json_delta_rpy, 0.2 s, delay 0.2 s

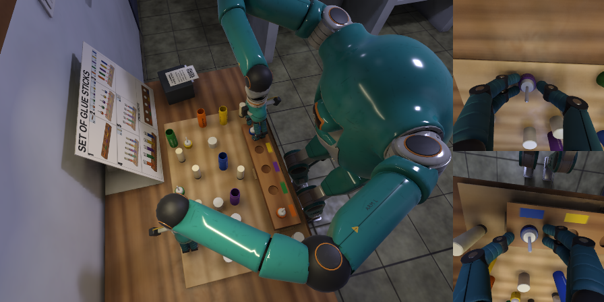R 356 -74 51, -1 1 -100, -18 98 1, 45, tips 0 -32 145, 12 31 147, -12 30 146. L 629 224 32, 1 0 -100, 0 -100 0, 26, tips 0 22 145, 12 -21 147, -12 -22 146. Base. Camera 545 392 780, -9 -48 -87, -98 22 -1

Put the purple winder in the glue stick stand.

{"right": {"position": {"x": -0.1, "y": 0.0, "z": 1.8}, "grip": 0.39}, "left": {"position": {"x": 0.0, "y": 0.0, "z": 1.9}, "grip": 0.07, "thumb": {"thumb_x": 0.0, "thumb_y": -5.6, "thumb_z": -1.6}, "index": {"index_x": 0.0, "index_y": 3.7, "index_z": -0.6}, "middle": {"middle_x": 0.0, "middle_y": -1.0, "middle_z": -0.6}}}
